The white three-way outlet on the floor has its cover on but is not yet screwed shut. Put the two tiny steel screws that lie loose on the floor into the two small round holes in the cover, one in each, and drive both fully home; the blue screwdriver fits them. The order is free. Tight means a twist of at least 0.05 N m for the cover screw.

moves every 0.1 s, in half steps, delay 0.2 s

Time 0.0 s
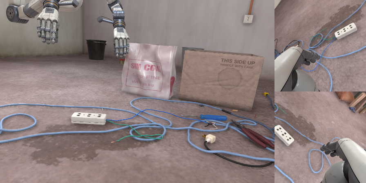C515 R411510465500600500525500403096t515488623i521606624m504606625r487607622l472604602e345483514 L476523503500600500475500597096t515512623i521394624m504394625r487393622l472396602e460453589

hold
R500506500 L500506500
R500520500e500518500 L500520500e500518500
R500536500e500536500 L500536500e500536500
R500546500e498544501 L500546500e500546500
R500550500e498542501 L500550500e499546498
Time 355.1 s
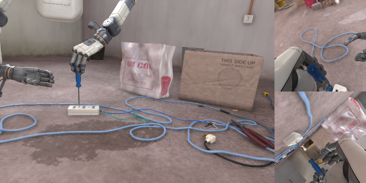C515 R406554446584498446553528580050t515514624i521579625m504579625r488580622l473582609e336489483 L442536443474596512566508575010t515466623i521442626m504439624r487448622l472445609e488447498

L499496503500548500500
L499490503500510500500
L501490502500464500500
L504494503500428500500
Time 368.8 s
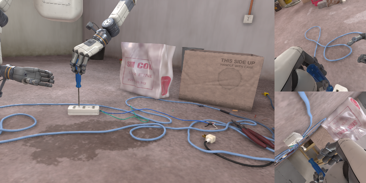C515 R406554446584498446553528580050t515514624i521579625m504579625r488580622l473582609e336488483 L442536443473596509560509580010t516466623i521443626m503439624r487448622l472445609e490446501

L499504503500576500500
L499496503500546500500
L499490503500506500500
L501490502500462500500
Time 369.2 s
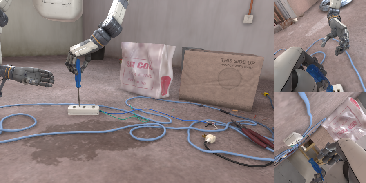C515 R406554446584498446553528580050t515514624i521579625m504579625r488580622l473582609e336488483 L442536444483596523594509532010t515466623i521443626m503439624r487448622l472445609e477452490

L504494503500428500500
L505496504500410500500
L504496503500402500500
L501498502498400501500
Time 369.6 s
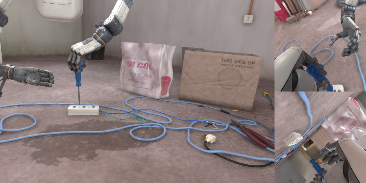C515 R406554446584498445553528580050t515514624i521579625m504579625r488580622l473582609e336488483 L442535444477596516579508561010t515466623i521443626m503439624r487448622l472445609e485448495

L499498503498402501500
L499498503499402498500e512514525
L502500504501402497500
L505502504501402497500e483550498
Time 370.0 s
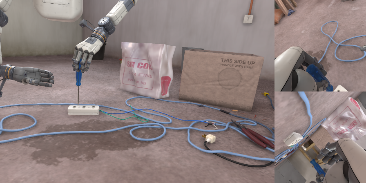C515 R406554446584497446553528580050t515514624i521579625m504579625r488580622l473582609e336488483 L442534444471596496516509598010t515466623i521443626m503439624r487448622l472445609e493444505

L504500503499398498500
L501500502499394498500e445560457
L498502501501396497500
L499502498501394497500e417560450
